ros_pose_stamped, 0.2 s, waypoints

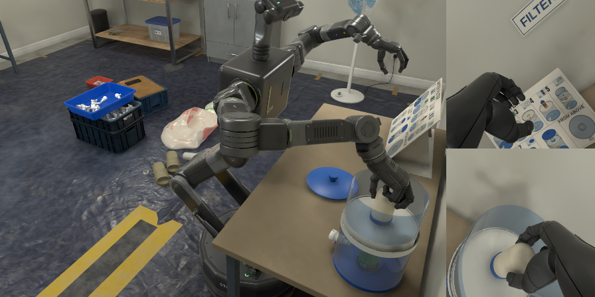R 539 -270 274, -1 0 -100, 100 -2 -1, 45, tips 16 16 124, 24 76 125, 6 77 125, -10 40 64, -21 39 57. L 411 390 376, 35 -1 -94, -94 0 -35, 38, tips 15 -21 124, 21 -73 125, 4 -74 125, -12 -73 122, -28 -76 109. Base. Camera 558 -1103 940, -45 70 -56, 85 52 -3
right_pose: {position: {x: 0.5394, y: -0.2705, z: 0.2736}, orientation: {x: -0.712, y: -0.702, z: 0.002, w: 0.005}}
right_gripper: {position: 0.0452}
right_thumb: {thumb_x: 0.0158, thumb_y: 0.0162, thumb_z: 0.1243}
right_index: {index_x: 0.0239, index_y: 0.0761, index_z: 0.1251}
right_middle: {middle_x: 0.0057, middle_y: 0.0766, middle_z: 0.1246}
right_ring: {ring_x: -0.0097, ring_y: 0.0403, ring_z: 0.0637}
right_little: {little_x: -0.0211, little_y: 0.0392, little_z: 0.0573}
left_pose: {position: {x: 0.4110, y: 0.3904, z: 0.3762}, orientation: {x: -0.695, y: 0.697, z: -0.127, w: 0.122}}
left_gripper: {position: 0.0375}
left_thumb: {thumb_x: 0.0154, thumb_y: -0.0209, thumb_z: 0.1243}
left_index: {index_x: 0.0208, index_y: -0.0733, index_z: 0.1252}
left_middle: {middle_x: 0.0036, middle_y: -0.0735, middle_z: 0.1249}
left_ring: {ring_x: -0.0122, ring_y: -0.0734, ring_z: 0.1215}
left_little: {little_x: -0.0276, little_y: -0.0760, little_z: 0.1091}
base: {forward: 0.0000, left: 0.0000, turn_left: 0.000}

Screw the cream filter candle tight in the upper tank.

right_pose: {position: {x: 0.5396, y: -0.2714, z: 0.2715}, orientation: {x: -0.852, y: -0.523, z: 0.005, w: 0.002}}
right_gripper: {position: 0.0302}
right_thumb: {thumb_x: 0.0196, thumb_y: 0.0587, thumb_z: 0.1096}
right_index: {index_x: 0.0219, index_y: 0.0534, index_z: 0.1198}
right_middle: {middle_x: 0.0055, middle_y: 0.0549, middle_z: 0.1179}
right_ring: {ring_x: -0.0097, ring_y: 0.0403, ring_z: 0.0608}
right_little: {little_x: -0.0204, little_y: 0.0397, little_z: 0.0554}
left_pose: {position: {x: 0.4111, y: 0.3907, z: 0.3760}, orientation: {x: -0.695, y: 0.697, z: -0.127, w: 0.121}}
left_gripper: {position: 0.0374}
left_thumb: {thumb_x: 0.0155, thumb_y: -0.0208, thumb_z: 0.1243}
left_index: {index_x: 0.0208, index_y: -0.0728, index_z: 0.1252}
left_middle: {middle_x: 0.0036, middle_y: -0.0736, middle_z: 0.1249}
left_little: {little_x: -0.0277, little_y: -0.0761, little_z: 0.1091}
